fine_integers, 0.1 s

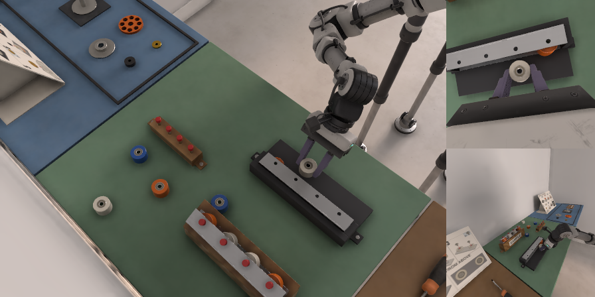R 700 94 45, 52 13 -84, 26 -97 1, 39. Base. Camera 1098 442 986, -23 -45 -86, -86 51 -4
70044,9404,4529,-29312,-3857,-8554,3869,0,0,0

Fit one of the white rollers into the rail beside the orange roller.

70580,9527,4029,-29308,-3853,-8557,2912,0,0,0
